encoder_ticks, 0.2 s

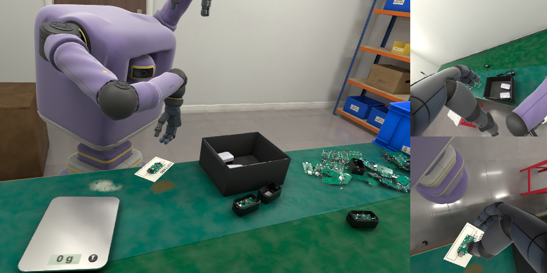R joints 86 24 -92 120 73 -100 14, 367 -126 81, -4 -73 -68, 15 67 -73, 36, tips 17 15 105, 26 66 106, 7 66 106. L joints 151 -1 -85 81 -77 97 -97, 407 -76 491, 0 0 -100, -100 0 0, 83, tips 17 11 104, 26 -92 107, 7 -92 107. Torso joints 255. Camera 795 -853 533, -31 83 -46, 91 40 12
3029,2320,1001,3411,2876,906,2208,36,17,15,105,26,66,106,7,66,106,3769,2038,1079,2970,1176,3149,948,83,17,11,104,26,-92,107,7,-92,107,255

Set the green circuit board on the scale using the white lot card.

3064,2256,952,3369,2920,911,2150,36,17,14,105,26,66,106,7,66,106,3767,2039,1078,2973,1176,3147,950,83,17,11,104,26,-92,107,7,-92,107,257
